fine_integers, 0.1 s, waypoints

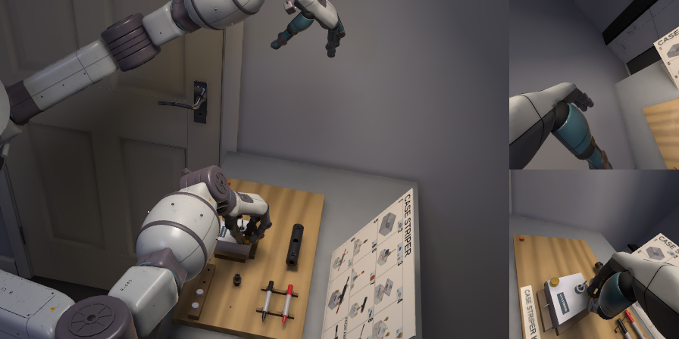R 772 -59 97, 4 2 -100, 95 31 4, 7, tips 21 44 153, 34 72 155, 8 72 154. L 939 194 478, -16 34 -93, -99 -4 15, 119, tips 21 14 152, 30 -130 154, 6 -130 154. Base. Camera 548 -1090 1157, 17 76 -63, 98 -17 6
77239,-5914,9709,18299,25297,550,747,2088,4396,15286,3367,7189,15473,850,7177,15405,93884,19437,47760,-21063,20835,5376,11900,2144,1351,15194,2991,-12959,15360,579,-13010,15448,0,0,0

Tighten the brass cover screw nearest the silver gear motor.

77273,-5717,9509,22959,21029,421,0,2215,5263,15040,3257,6701,15300,923,6945,15432,93918,19522,47660,-21102,20936,5240,11900,2137,1350,15194,2993,-12958,15360,576,-13009,15448,-8,5,0
